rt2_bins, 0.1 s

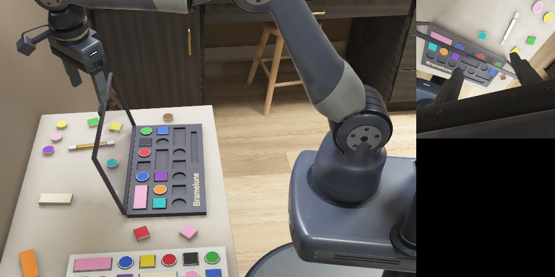R 598 29 219, -7 -9 -99, 82 -57 0, 77. Base. Camera 252 829 781, 10 -76 -64, -99 -13 -1

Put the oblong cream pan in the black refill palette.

0 136 138 123 130 127 141 77 128 128 128
